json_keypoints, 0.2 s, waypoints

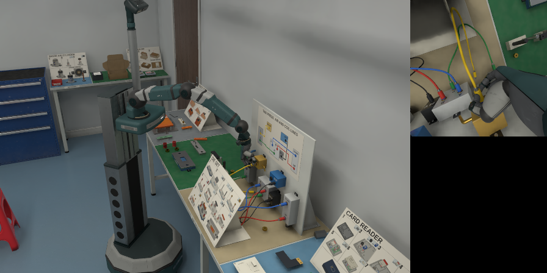R 795 3 1050, 77 -21 -60, -53 31 -79, 2, tips 20 35 105, 19 58 107, 6 46 62. Base. Camera 1235 -1655 2063, -37 82 -44, 91 41 0
{"arm": {"points": [703.0, 28.4, 1122.2, 800.9, -0.5, 1058.2, 789.3, 6.1, 1041.1], "thumb": [20.1, 35.0, 105.3], "index": [19.4, 57.9, 106.9], "middle": [6.2, 45.6, 62.4]}, "base": [0.0, 0.0, 0.000]}

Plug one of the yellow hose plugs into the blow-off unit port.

{"arm": {"points": [709.9, 32.3, 1123.1, 807.4, 3.8, 1058.5, 796.7, 9.9, 1042.7], "thumb": [19.6, 55.1, 92.8], "index": [22.4, 38.9, 93.8], "middle": [6.2, 45.6, 62.5]}}
